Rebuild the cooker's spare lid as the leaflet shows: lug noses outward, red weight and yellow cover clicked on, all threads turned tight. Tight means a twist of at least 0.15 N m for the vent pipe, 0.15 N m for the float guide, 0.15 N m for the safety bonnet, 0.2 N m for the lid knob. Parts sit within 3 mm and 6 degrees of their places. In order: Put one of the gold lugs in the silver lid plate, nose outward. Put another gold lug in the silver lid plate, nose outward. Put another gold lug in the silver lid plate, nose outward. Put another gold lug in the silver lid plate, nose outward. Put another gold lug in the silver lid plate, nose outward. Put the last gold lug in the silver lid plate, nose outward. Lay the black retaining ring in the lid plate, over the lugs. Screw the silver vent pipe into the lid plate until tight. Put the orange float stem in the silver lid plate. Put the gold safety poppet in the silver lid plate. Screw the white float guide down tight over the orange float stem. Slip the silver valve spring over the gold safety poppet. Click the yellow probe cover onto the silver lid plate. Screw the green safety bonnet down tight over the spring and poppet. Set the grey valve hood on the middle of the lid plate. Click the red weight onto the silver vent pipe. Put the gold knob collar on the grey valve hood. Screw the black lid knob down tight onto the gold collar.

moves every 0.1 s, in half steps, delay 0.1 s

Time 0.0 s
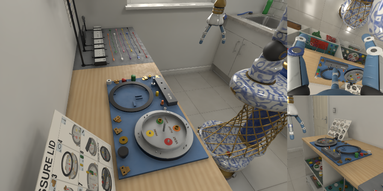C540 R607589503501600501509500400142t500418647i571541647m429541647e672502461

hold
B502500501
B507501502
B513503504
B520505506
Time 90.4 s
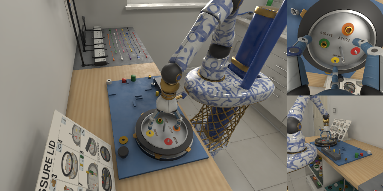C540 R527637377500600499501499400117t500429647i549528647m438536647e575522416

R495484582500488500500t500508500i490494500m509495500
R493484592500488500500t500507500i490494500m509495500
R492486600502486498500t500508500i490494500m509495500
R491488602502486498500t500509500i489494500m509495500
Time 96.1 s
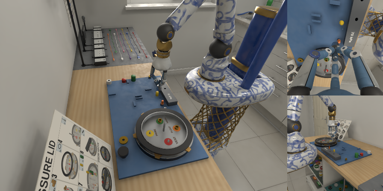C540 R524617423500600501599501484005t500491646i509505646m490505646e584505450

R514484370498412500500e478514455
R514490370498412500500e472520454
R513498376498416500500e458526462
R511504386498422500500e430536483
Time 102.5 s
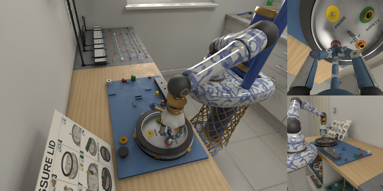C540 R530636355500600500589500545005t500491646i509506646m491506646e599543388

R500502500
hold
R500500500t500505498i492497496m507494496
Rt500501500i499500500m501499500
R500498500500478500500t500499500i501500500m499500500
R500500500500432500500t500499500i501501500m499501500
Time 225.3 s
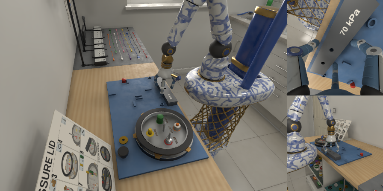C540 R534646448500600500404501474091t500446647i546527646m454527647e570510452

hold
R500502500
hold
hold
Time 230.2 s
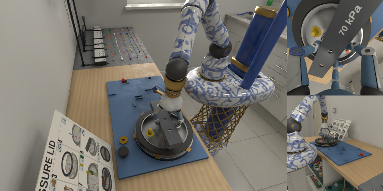C540 R530630371501600500597499523064t500452647i532518646m470519646e557523434

R504506501
R502506500
R502504498
R500504500
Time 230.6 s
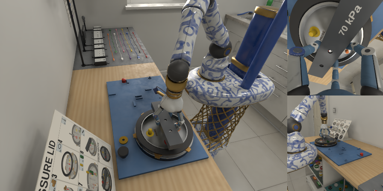C540 R531632371500600500598500522064t500452647i532518646m470519646e557523433

R495504503
R497506504
R500510500
R502512500
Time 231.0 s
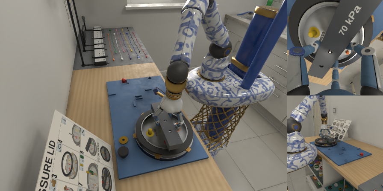C540 R530633371500600499597500522064t500452647i532518646m470519646e557523433

R500514500
R500512500
R500510502
hold
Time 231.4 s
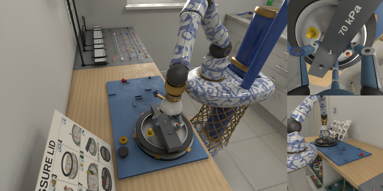C540 R530636371500600500598500522064t500452647i532518646m470519646e556525432

hold
hold
R500504502t500510499i499496500m503494499
R500506502t500501500i500500501m501500500
Rt500499500i501500500m499500500
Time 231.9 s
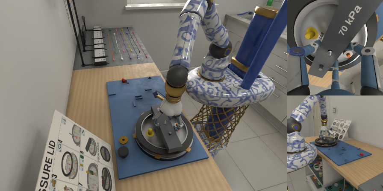C540 R531637371500600500597500522065t500452647i532519646m469519646e555525431

Rt500498500i502500500m498500500
R500496500t500498500i503500500m498500500
R500494500t500498500i504501500m497501500
R500486500t500492500i514507500m487506500
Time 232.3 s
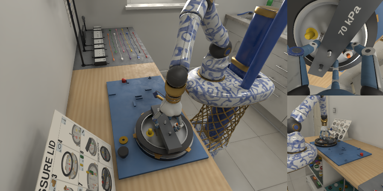C540 R530637371500600500598500522069t500449647i533520646m468521646e555525431

R500476500i512507500m487506500
R500472500t500497499
R500474500t500502499m495502500
R500484500500500498500t500504499
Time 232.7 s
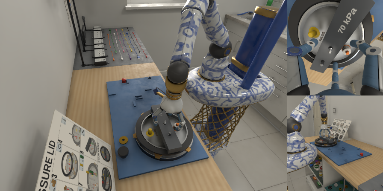C540 R530632371499600500598501522091t500443647i545526646m456526646e557523433

Rt500503500
hold
hold
R500494500t500503500i497498500m502498500
R500488502t500509500i492495500m507496500
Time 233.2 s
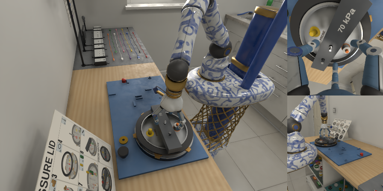C540 R530631371500600500598500522090t500447646i546527646m454527646e557523433

R496486509500506500500t500512500i489494500m510494500
R488484522500514500500t500512500i489494500m511494500
R476484542500528500500t500512500i490494500m510494500
R466486563500540500500t500512500i490494500m510494500
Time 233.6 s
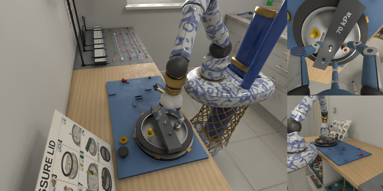C540 R529628373500600500598500517068t500458646i536521646m463521647e558521435

R452490585500552500500t500512500i490494500m510494500
R443494601502564500500t500502499i497498499m504498499
R439500609502570498500t500509497i488493496m512493496
R439504611500572498500t500503500i498499500m503498500
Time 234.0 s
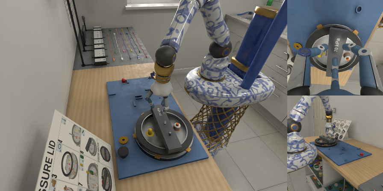C540 R520626391500600500598500479043t500471646i526515646m474515646e561517444

R437508612500572500500t500505499i495497499m506497498
R437508612502570500500t500511497i487493495m514492495
R437512612502570500500t500500501i500500501m501500501
R436516614502572500500t500505499i493496498m507496498
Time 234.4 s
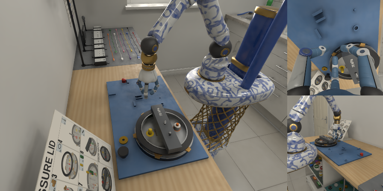C540 R506628415500600500573499432027t500478644i518511644m482510644e560516452

R436518614500572500500t500493503i508505504m491505504
R438518613500572500500
R438520613502572500500i507504503
R438522613502572500500
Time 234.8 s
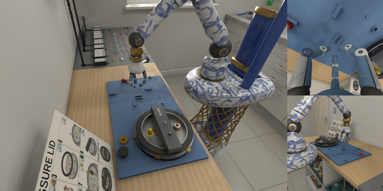C540 R493631440501600499527499404030t500476646i519512645m480511646e555519459

R437526610502570502500
R440526607502566502500
R448526592502558502500
R460526572500546502500
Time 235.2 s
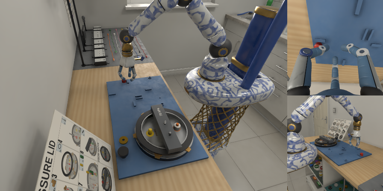C540 R481636461501600500481500402036t500474647i522513647m477513647e546527465

R473522548500532502500
R482516529502520500500
R492510513
hold
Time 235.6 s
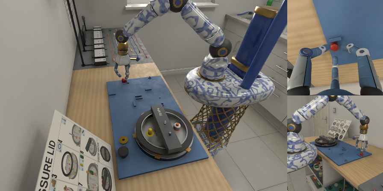C540 R473642475501600500451500413036t500474647i522513647m477513647e541533469

R502500502500500502500
hold
R500498500
hold
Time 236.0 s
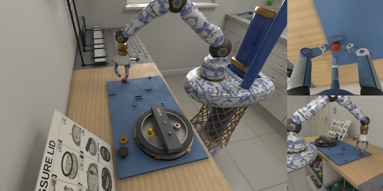C540 R473642476500600500450500413036t500474647i522513647m477513647e540534469

hold
R498504498500490500500
R497510495500482500500
R499520496500486500500
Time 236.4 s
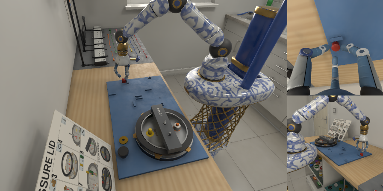C540 R473643476500600500454500411036t500474647i522513647m477513647e540534469

R500526498
R500524500
R500520500
R500512500
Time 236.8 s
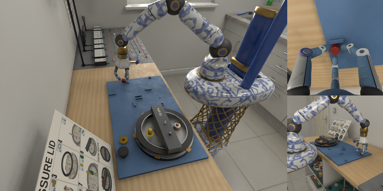C540 R473648475500600500458500409036t500474647i522513647m477513647e538536469

hold
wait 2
Rt500505500i496497500m504498500
hold
Rt500505500i495497500m504497500
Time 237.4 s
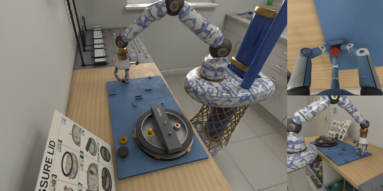C540 R472649475500600500458500409035t500475647i522513647m478513647e538537470

Rt500505500i495497500m505497500
Rt500505500i495498500
Rt500502499i497498499m503498499
Rt500506497i491495495m509495495
Rt500511494i485491491m515491491
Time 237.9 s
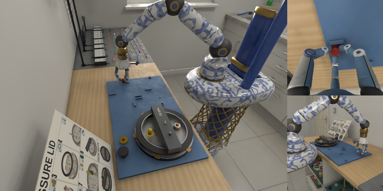C540 R473649475500600500458500409025t500480647i517510648m481511648e538537470

R500490500t500513493i483491490m517491490
R500472500t500513494i484492491m516491491
R503460494
R509460485t500512495
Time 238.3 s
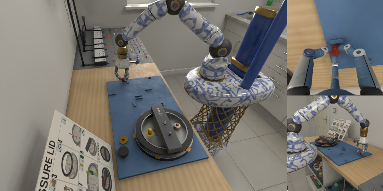C540 R472647475500600500458500409022t500481646i516509646m483510646e539536469

R516462468500502500500
R526466448500504498500
R536468425500506498500
R546470405500506500500e538460446
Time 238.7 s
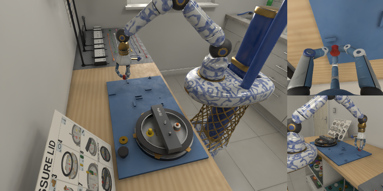C540 R475639470500600500457500410022t500481646i516509646m482510646e544529466

R553470392500508500500
R558472385498508498500
R558476385498508498500
R556478384500508498500
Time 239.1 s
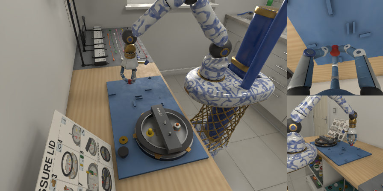C540 R485632449499600501452500412022t500481646i516509646m482510646e553521454

R556478382500508498500
R558480385498506498500
R558482385498506500500
R556484384498508500500
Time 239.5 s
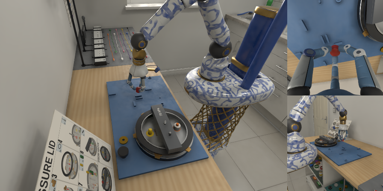C540 R497627424500600501447501415022t500481646i516509646m482510646e561517444

R556486384498508498500
R558488385500508498500
R558490385500508500500
R556492382498508500500
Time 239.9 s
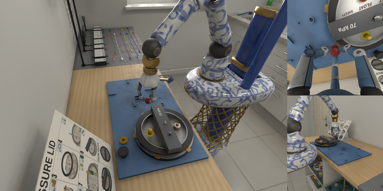C540 R509624399500600500442500418022t500481646i516509646m482510646e567516435

R556494384498506500500
R555498388498506498500
R549500399498506500500
R542502418498506500500
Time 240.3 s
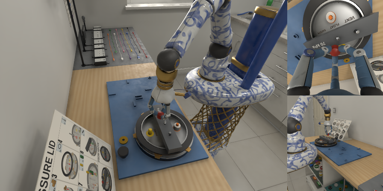C540 R523623370500600501437501422022t500481646i516509646m482510646e570520424

R532504439498504500500
R519504461
R510504479500502500500
R503500492
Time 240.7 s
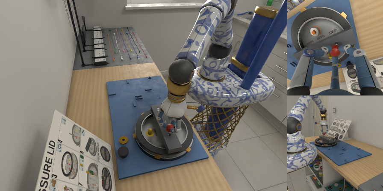C540 R530624356500600500435501424022t500481646i516509646m482510646e571523416

hold
hold
hold
R500502500
R502506502
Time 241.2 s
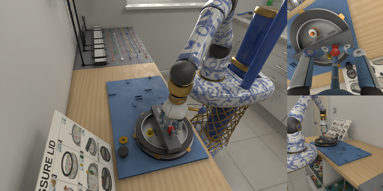C540 R530624355500600500434501425022t500481646i516509646m482510646e571524415

R502506502
R500506500
R498506500
R498506502
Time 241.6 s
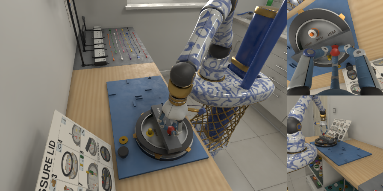C540 R530625356500600500434501425022t500481646i516509646m482510646e571524415

R500504500
R504504499
R504506499
R500504502
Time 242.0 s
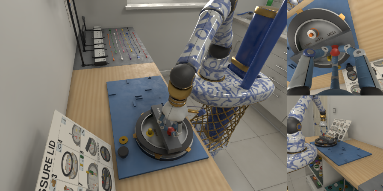C540 R531627355500600500434501425022t500481646i516509646m482510646e571525415

R498502502
hold
hold
hold
R500508500
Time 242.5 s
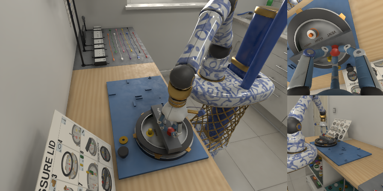C540 R531627356500600500434501425022t500481646i516509646m482510646e571525415

R500518500
R500522500
R500522500
R500522500500500500500
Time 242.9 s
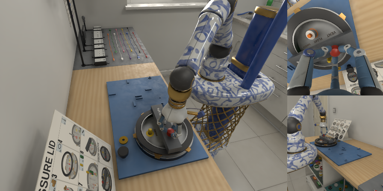C540 R531629356500600500434500425022t500481646i516509646m483509645e570526414

hold
R500510500
R498500500
R498494500
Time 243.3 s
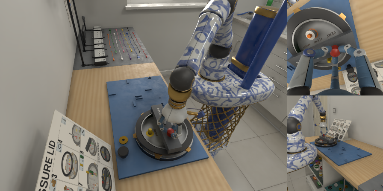C540 R531629356500600500434500425022t500481646i516509645m483510645e570526414

R500488500
R500488500
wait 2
Rt500506497i492496496m508495496
R500492500t500501500i499500500m501500500
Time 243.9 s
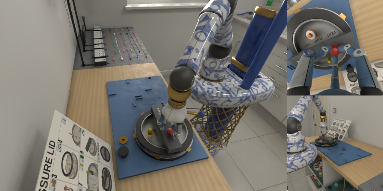C540 R531629356500600500434500425023t500481646i517509646m482510646e570525414

Rt500499500i501501500m499501500
R498490502t500499500i501501500m499501500
R489482502500498500500t500499499i502501499m498501499
R475476504500496500500t500498500i503501500m497501500
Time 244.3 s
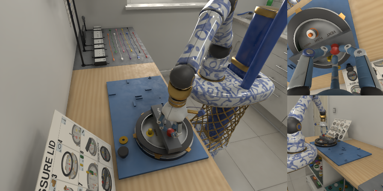C540 R530627355500600500434500425026t500479647i518510646m481510646e571525415

R452486505500492500500t500491500i508505500m492504500
R428500507500488500500t500489500i509506500m492505500
R403520508500484500500i508505500
R386534511500482500500m497503500
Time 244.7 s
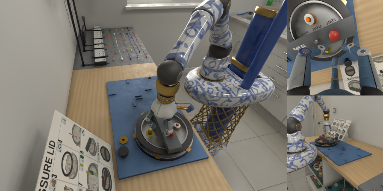C540 R518625356500600500440500420044t500470647i525514646m474514646e566527415

R378546512500480500500
R378554512500480502500
R392556511498482502500
R415556509498486502500
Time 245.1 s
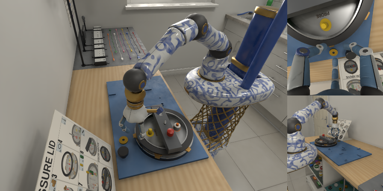C540 R492635359501600501452501412049t500467646i529516646m472516646e550545413

R442550506499492504500
R465540502499494504500
R484522499
hold
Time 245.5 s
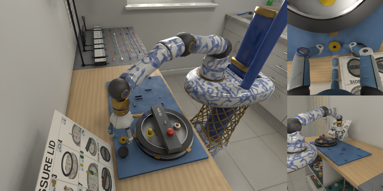C540 R481644360501600500458500409049t500467646i529516646m472516646e542562411

hold
R500498500
R500500502
R502504502
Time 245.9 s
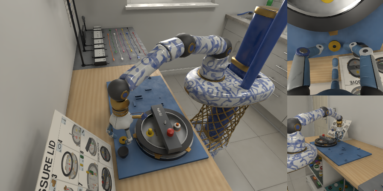C540 R481645360500600500458500409049t500467646i529516646m472516646e542563411

R503508505
R502518502
R500524500
R500524500
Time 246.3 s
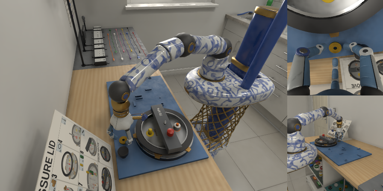C540 R481648361500600500458500409049t500467646i529516646m472516646e542563412

R502518500
R504510501
R508504501
R512500502
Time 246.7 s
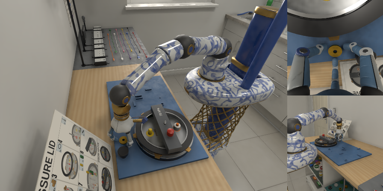C540 R482651361500600500458500409049t500467646i529516646m472516646e542564411

R516500503
R514500501
R512498500
R510498500
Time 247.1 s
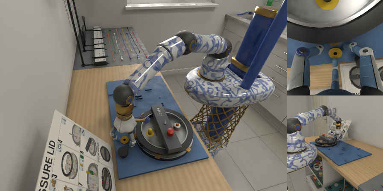C540 R485651361500600500458500409050t500468646i529516646m471517646e543560412

R508500501
R502498500
R498492500m500499500
R498486500
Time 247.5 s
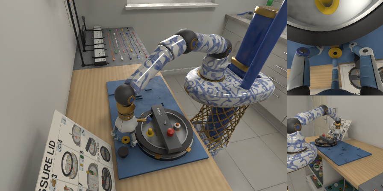C540 R486651361500600500458500409050t500467646i529516646m471517646e543559412

R498476502
R498462500
R500450500
R502444500
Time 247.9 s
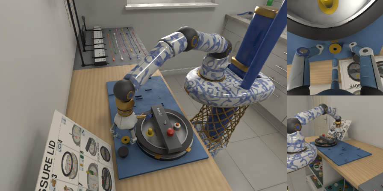C540 R485644361500600500458500409050t500467646i529516646m471516646e544557412

R500444502
R500458502
R500472500
R500486500
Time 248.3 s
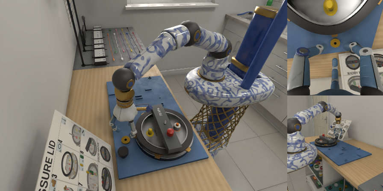C540 R485634361500600500458500409050t500467646i529516646m471516646e545552414

hold
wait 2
Rt500497501i502502501m498502501
Rt500485504i512507504m488507504
Rt500470504i527516504m473516504
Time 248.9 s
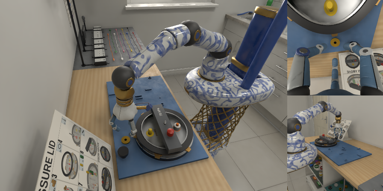C540 R485633361500600500458500409051t500467647i529516646m471516646e545551414

Rt500463501i536521500m464521500
Rt500468497i531518496m469518496
Rt500480496
Rt500488496
